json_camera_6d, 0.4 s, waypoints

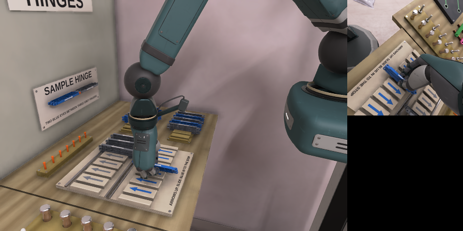R -51 129 600, 10 49 86, -20 86 -47, 4, tips 15 37 125, 24 56 125, 6 55 126. Base. Camera 414, 4 -91 -41
{"arm": {"position": [-0.051, 0.129, 0.600], "rotation": [0.973, 0.129, -0.189, -0.205, 0.861, -0.465], "gripper": 0.004, "thumb": [0.015, 0.037, 0.125], "index": [0.024, 0.056, 0.125], "middle": [0.006, 0.055, 0.126]}, "base": [0.000, 0.000, 0.000]}

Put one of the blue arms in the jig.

{"arm": {"position": [-0.051, 0.131, 0.603], "rotation": [0.973, 0.130, -0.189, -0.205, 0.861, -0.465], "gripper": 0.000, "thumb": [0.015, 0.042, 0.123], "index": [0.024, 0.053, 0.124], "middle": [0.006, 0.052, 0.125]}, "base": [0.000, 0.000, 0.000]}
